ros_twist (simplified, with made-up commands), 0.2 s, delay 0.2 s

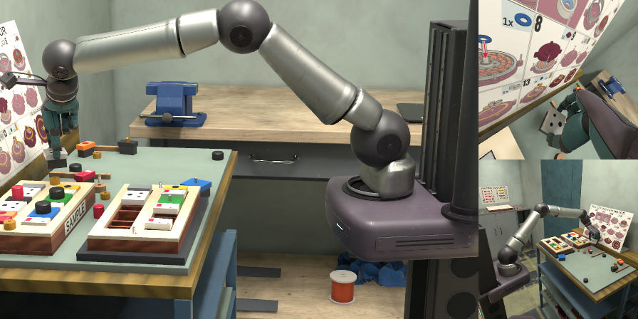R 706 -183 103, 0 0 -100, 23 -97 0, 28, tips 15 17 124, 15 76 125, 6 44 65, -10 41 58, -21 40 53. Base. Camera 510 1387 547, -12 -95 -29, -99 12 0

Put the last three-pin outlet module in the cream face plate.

twist: {linear: {x: -0.094, y: 0.167, z: 0.007}, angular: {x: 0.02, y: -0.02, z: 1.67}}
gripper: {position: 0.013}
thumb: {thumb_x: 0.000, thumb_y: 0.000, thumb_z: 0.000}
index: {index_x: 0.000, index_y: 0.000, index_z: 0.000}
middle: {middle_x: 0.000, middle_y: 0.005, middle_z: -0.007}
ring: {ring_x: 0.000, ring_y: 0.000, ring_z: 0.000}
little: {little_x: -0.002, little_y: 0.005, little_z: -0.004}
cmd_vel: {linear: {x: 0.000, y: 0.000}, angular: {z: 0.00}}
